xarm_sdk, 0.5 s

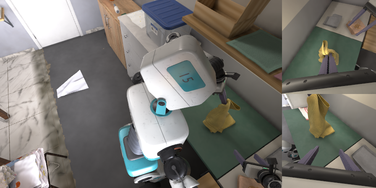R 452 -267 598, 34 61 -72, 87 -49 -1, 88. L 463 7 700, 35 -36 -87, -72 -70 0, 4. Base. Camera -99 -321 1452, 14 57 -81, 96 -29 -4
right.set_servo_cartesian([451.6, -267.5, 597.8, -179.4, -44.2, 59.9])
right.set_gripper_position(584)
left.set_servo_cartesian([463.2, 6.6, 700.1, -179.7, -30.0, -46.1])
left.set_gripper_position(23)
base.move(0.0, 0.0, 0.0)

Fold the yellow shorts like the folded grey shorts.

right.set_servo_cartesian([451.9, -266.2, 597.4, -179.6, -47.2, 63.2])
right.set_gripper_position(617)
left.set_servo_cartesian([446.8, 3.8, 791.2, -180.1, -45.5, -39.3])
left.set_gripper_position(0)
base.move(-0.2, 0.1, 0.0)
